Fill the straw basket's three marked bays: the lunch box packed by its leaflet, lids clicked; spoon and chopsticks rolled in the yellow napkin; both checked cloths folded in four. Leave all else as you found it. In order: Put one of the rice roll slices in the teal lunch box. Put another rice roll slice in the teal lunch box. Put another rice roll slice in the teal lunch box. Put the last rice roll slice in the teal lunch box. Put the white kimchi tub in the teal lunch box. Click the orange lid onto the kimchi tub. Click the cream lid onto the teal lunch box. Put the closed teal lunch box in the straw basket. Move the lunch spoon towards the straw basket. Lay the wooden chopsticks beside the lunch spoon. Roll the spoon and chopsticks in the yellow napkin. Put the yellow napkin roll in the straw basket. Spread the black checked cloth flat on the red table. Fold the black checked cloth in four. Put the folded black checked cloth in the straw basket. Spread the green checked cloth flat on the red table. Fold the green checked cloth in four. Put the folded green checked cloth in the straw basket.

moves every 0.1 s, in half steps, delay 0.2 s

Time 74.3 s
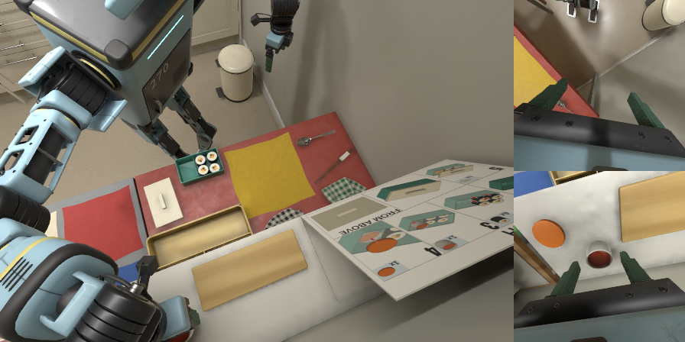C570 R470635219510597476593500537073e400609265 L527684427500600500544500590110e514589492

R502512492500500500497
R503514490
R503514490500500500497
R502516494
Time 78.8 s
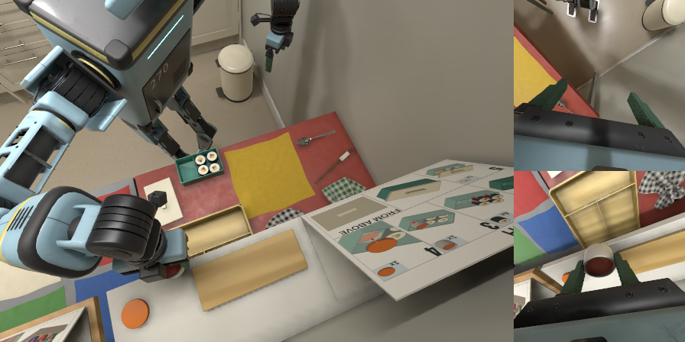C570 R464639248505596474598500519051e389613265 L527684427500600500544500590110e514589492

R496528555500518500500
R497552549500524500500e500502500
R498562547502528501500
R497560549502528501500
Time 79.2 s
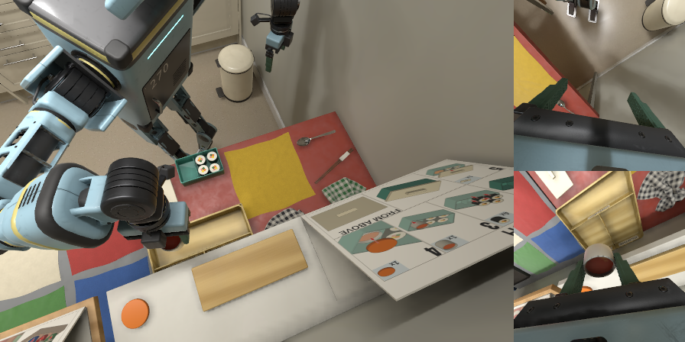C570 R462642261502596474600500507051e389613265 L527684427500600500544500590110e514589492

R495562549502528501500
R495562549501528498500
R498560547501528498500
R498560547500528500500
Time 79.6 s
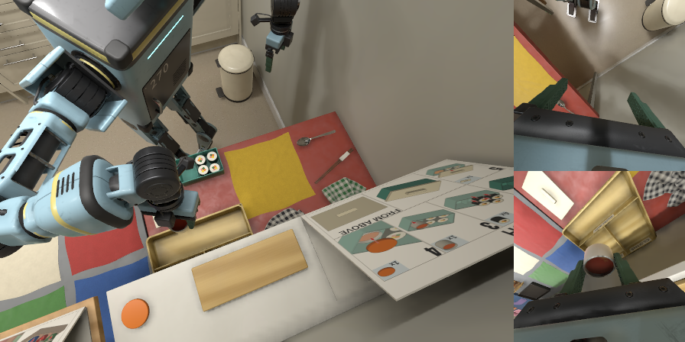C570 R462655272496597474599500485051e391614264 L527684427500600500544500590110e514589492

R494558546502528501500
R490554547502528501500e523498501
R488550546500526500500e523498501
R488550546500526500500
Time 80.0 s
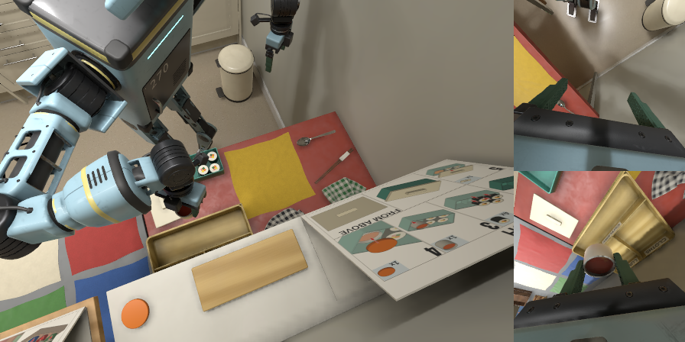C570 R461669282491597476593500464051e396616264 L527684427500600500544500590110e514589492

R488552545500526500500
R490550545500526500500
R490552547503526499500
R488552546503526499500
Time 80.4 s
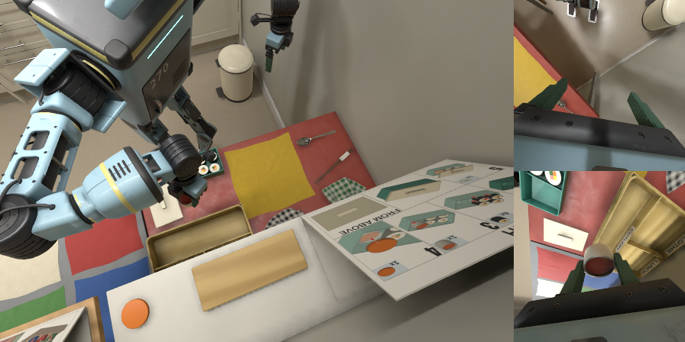C570 R459680292486596478584500446051e402617264 L527684427500600500544500590110e514589492

R488552545500526500500
R490550545500526500500e539510504
R490550547500526500500e542512507
R488550546500526500500e540518506
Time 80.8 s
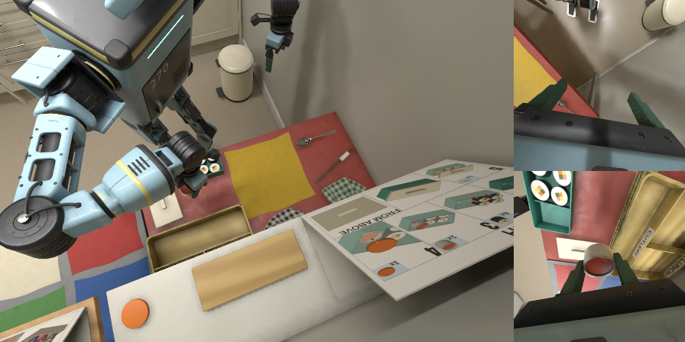C570 R456692303482597481572500430051e410621264 L527684427500600500544500590110e514589492

R485540541500522500500
R482530536502518501500
R482526536501518498500
R481526536500518500500
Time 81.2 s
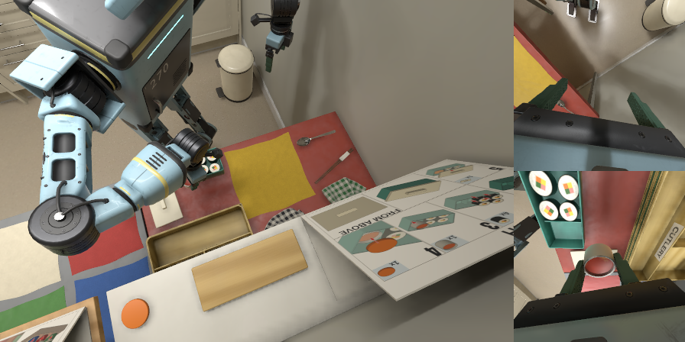C570 R454703313478596485557500418051e419624265 L527684427500600500544500590110e514589492

R481526536500516500500
R481526536500516500500
R481526536502516501500
R482526536502516501500
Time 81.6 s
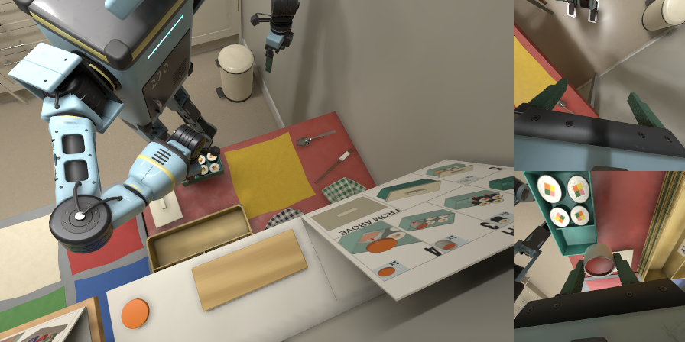C570 R450709321477597488546500411051e424628267 L527684427500600500544500590110e514589492

R485522529500510500500
R485516521e520510508
R486516519e519508508
R488514517
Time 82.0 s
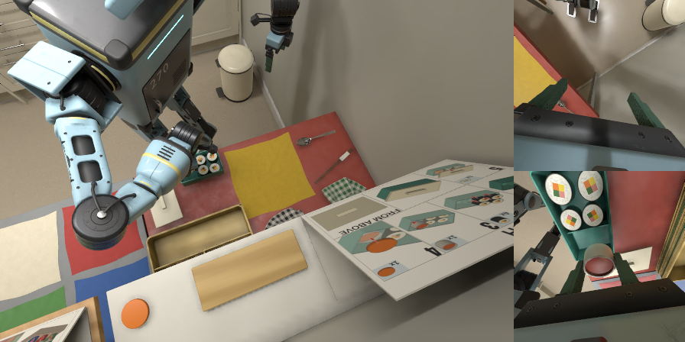C570 R446714328476597490536500407051e429633268 L527684427500600500544500590110e514589492

R493508510
hold
R500500500
hold
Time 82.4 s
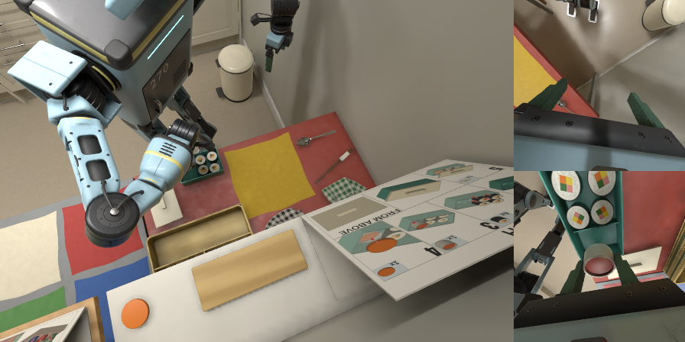C570 R443717331476597490536500407051e432635270 L527684427500600500544500590110e514589492

R500500500
R503506499
R503514499
R503516497
R503516497
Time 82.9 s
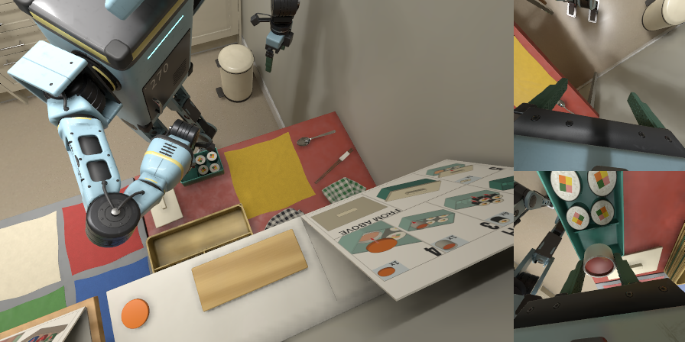C570 R444718331476597490536500407051e432636270 L527684427500600500544500590110e514589492

R503520499
R502522501
R499522502
R500524500
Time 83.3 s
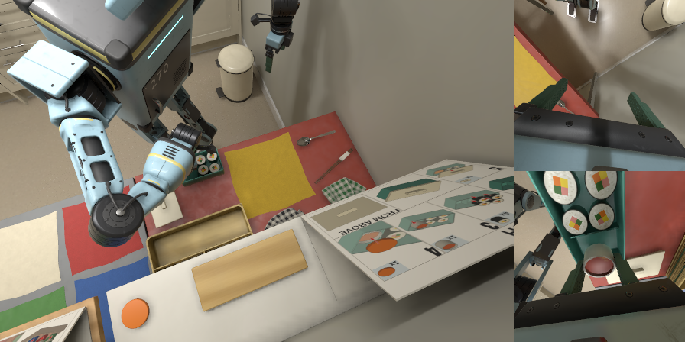C570 R444723331476597490536500407051e432638270 L527684427500600500544500590110e514589492

R500524500
R500524500
R500524500
R500522500
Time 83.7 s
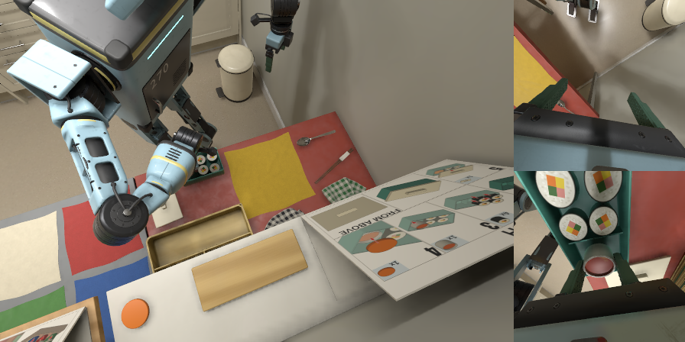C570 R444728331476597490536500407051e433642271 L527684427500600500544500590110e514589492

R500518500
R500514500e505504504
R500512500e505502504
R500512500e503504503
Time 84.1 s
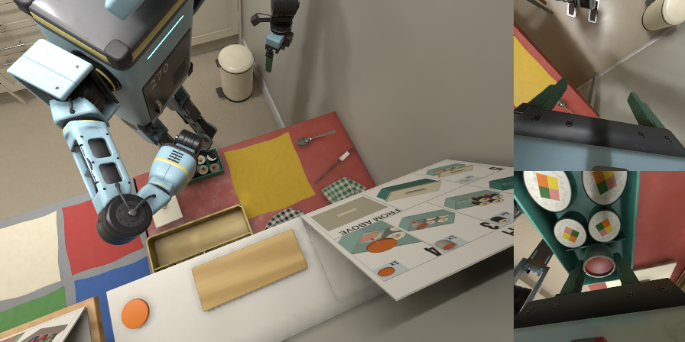C570 R444733331476597490536500407051e434645271 L527684427500600500544500590110e514589492

hold
R500502500
hold
hold
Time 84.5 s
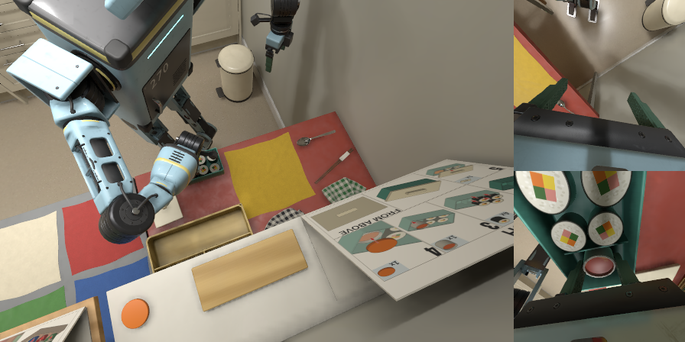C570 R444735331476597490536500407051e434645272 L527684427500600500544500590110e514589492

R500500500500500500510
R500500500500500500505
hold
hold
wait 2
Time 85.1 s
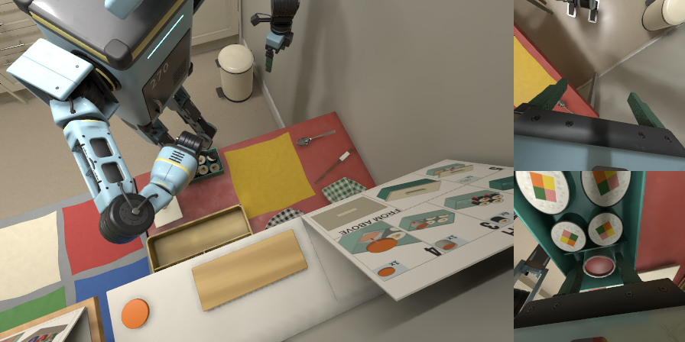C570 R444735331476597490536500407056e434645272 L527684427500600500544500590110e514589492

R502494501
R502488501
R502484501
R502484501
R502486501
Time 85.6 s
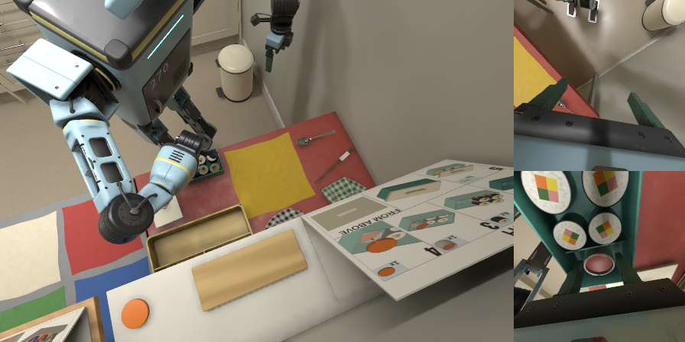C570 R444733331476597490536500407056e434645272 L527684427500600500544500590110e514589492

R502484501
R506478502
R508470502
R507466504
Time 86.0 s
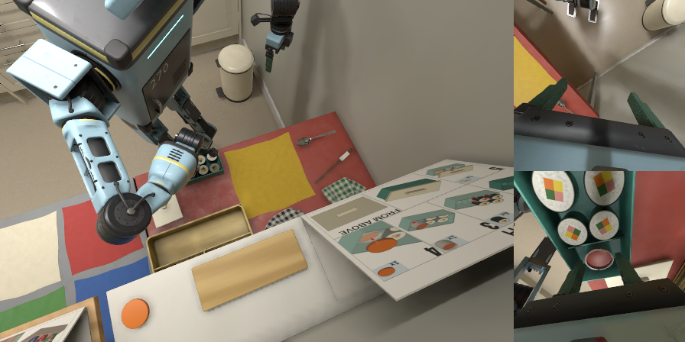C570 R445729331476597490536500407056e434643272 L527684427500600500544500590110e514589492

R506468502
R504482501
hold
hold
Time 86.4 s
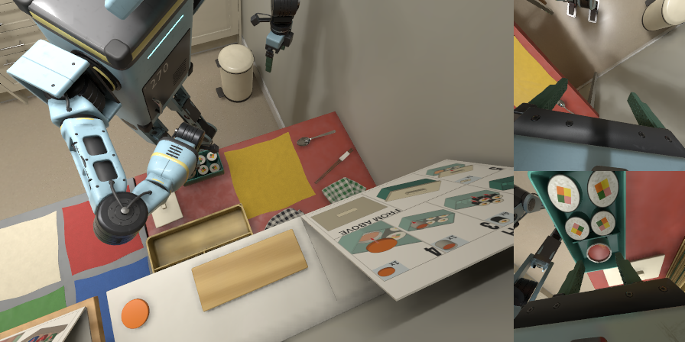C570 R446722332476597490536500407056e434639271 L527684427500600500544500590110e514589492

R510474474500488500504
R521448446500478500506
R526438437500474500500e452440479
R525440439500472500500
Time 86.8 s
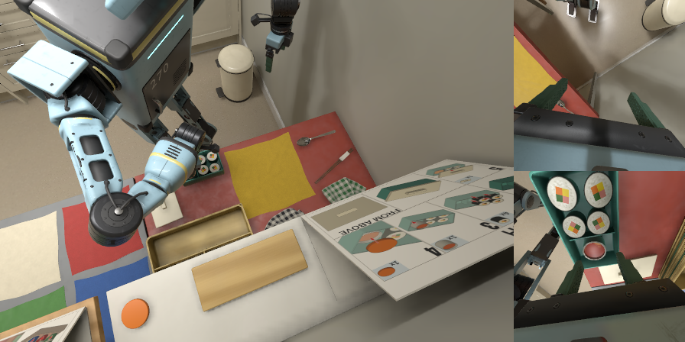C570 R448718328477597489542500409062e433637270 L527684427500600500544500590110e514589492

R526438437500472500500
R523440438500472500503
R515438438500474500500
R504438439500474500500
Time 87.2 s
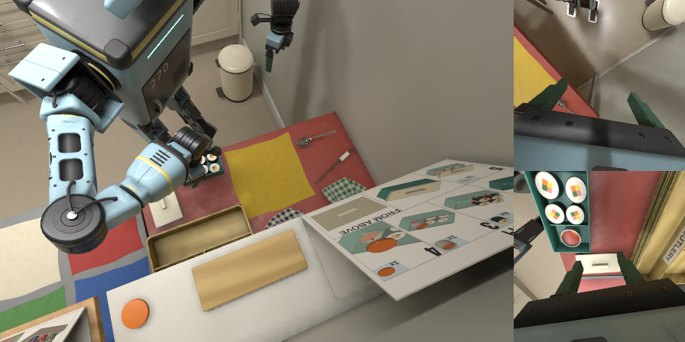C570 R453704314480597485560500420065e421625266 L527684427500600500544500590110e514589492

R499438441501472498500
R501438442501472498500
R502438440503472499500
R501440442502474501504
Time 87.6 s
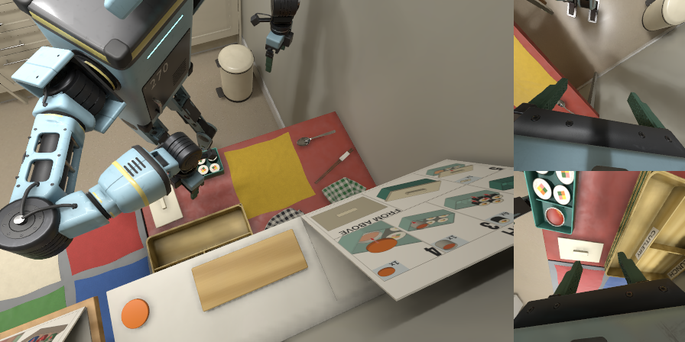C570 R454690301484597482575500434065e406620264 L527684427500600500544500590110e514589492

R501438442501474498500e448492501
R501438442501472498503e453490504
R501438442501472498500e460500502
R499436441501474498500e465500504
